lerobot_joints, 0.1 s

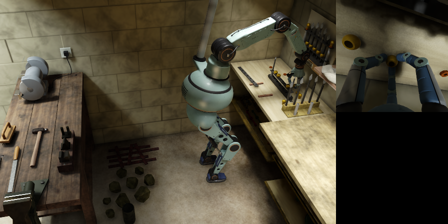R joints -5 54 79 0 33 -69, 574 57 718, 7 2 -100, 26 96 3, 25, tips 0 -21 146, 18 10 146, -18 10 146. Torso joints 242. Base. Camera -709 -1612 1963, 16 77 -62, 98 -20 0
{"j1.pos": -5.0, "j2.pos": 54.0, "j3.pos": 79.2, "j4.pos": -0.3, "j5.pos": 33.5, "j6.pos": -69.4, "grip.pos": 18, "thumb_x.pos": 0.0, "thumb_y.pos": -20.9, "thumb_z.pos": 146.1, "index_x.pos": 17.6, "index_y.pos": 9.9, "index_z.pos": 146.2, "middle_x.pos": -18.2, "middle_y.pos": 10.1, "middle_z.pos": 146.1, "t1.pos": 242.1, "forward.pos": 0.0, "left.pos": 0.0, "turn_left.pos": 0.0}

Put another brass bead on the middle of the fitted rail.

{"j1.pos": -5.1, "j2.pos": 53.8, "j3.pos": 78.9, "j4.pos": -0.9, "j5.pos": 34.4, "j6.pos": -68.8, "grip.pos": 7, "thumb_x.pos": 0.0, "thumb_y.pos": -14.8, "thumb_z.pos": 143.2, "index_x.pos": 8.2, "index_y.pos": 4.7, "index_z.pos": 141.7, "middle_x.pos": -9.2, "middle_y.pos": 5.4, "middle_z.pos": 141.4, "t1.pos": 242.1, "forward.pos": 0.0, "left.pos": 0.0, "turn_left.pos": 0.0}
